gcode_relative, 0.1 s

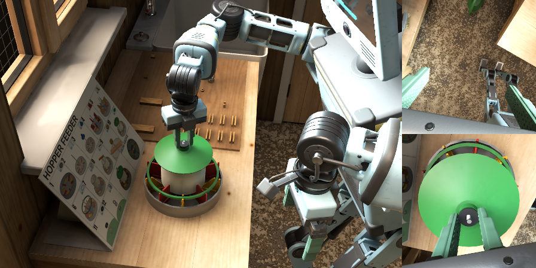R 509 -87 193, 0 1 -100, -97 -25 0, 27. L 359 376 398, 0 0 -100, 0 -100 0, 110. Base. Camera 633 862 1082, -13 -73 -67, -99 15 4

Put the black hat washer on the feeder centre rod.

T1 G91 G1 X0.0 Y0.0 Z0.0 A0.0 B0.0 C0.0 S39.8
